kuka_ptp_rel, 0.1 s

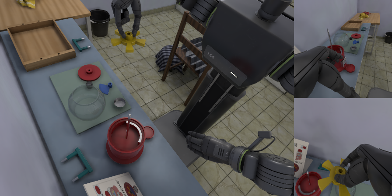R joints 116 60 -82 122 86 -79 85, 468 -156 1251, 8 40 -91, 98 -20 0, 8, tips 13 25 104, 13 52 105, 6 38 52, -9 35 47, -18 35 43. L joints 98 77 -108 124 127 -46 -9, 364 163 1041, -43 -38 -82, -65 76 0, 81, tips 13 10 103, 18 -89 104, 3 -90 105, -11 -90 102, -24 -88 86. Torso joints 763. Base. Camera 704 176 1528, -45 -39 -80, -80 59 16

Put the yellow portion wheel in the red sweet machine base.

R: PTP_REL {A1 1.16, A2 -2.18, A3 -5.05, A4 0.04, A5 -2.45, A6 3.84, A7 2.71}
R: GRIP(0.0)
